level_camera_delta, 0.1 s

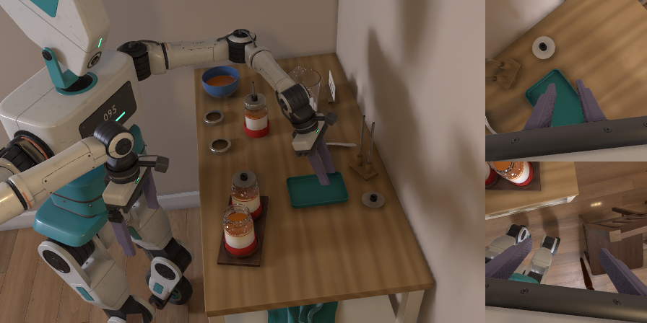R -299 901 788, 0 100 0, -25 0 -97, 128. L 154 1049 1072, 32 93 -15, -42 0 -91, 40. Base. Camera 1163, -5 67 74, 100 8 0

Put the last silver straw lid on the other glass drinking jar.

R500500500 L548518503499495496500 B500500500
